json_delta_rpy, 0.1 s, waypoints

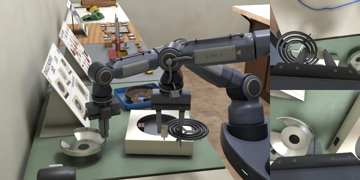R 649 -93 63, 0 0 -100, -99 -16 0, 2. L 474 102 164, 0 0 -100, 96 -28 0, 51. Base. Camera 750 929 653, -19 -90 -39, -98 21 -2

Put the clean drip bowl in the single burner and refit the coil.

{"right": {"position": {"x": -17.7, "y": -4.5, "z": 45.9}, "rotation": {"roll": 0.0, "pitch": -0.2, "yaw": 0.0}, "grip": 0.00}, "left": {"position": {"x": 0.1, "y": -0.1, "z": 0.5}, "rotation": {"roll": -0.3, "pitch": 0.2, "yaw": 0.0}, "grip": 0.37}, "base": {"forward": 0.2, "left": -0.6, "turn_left": 0.0}}
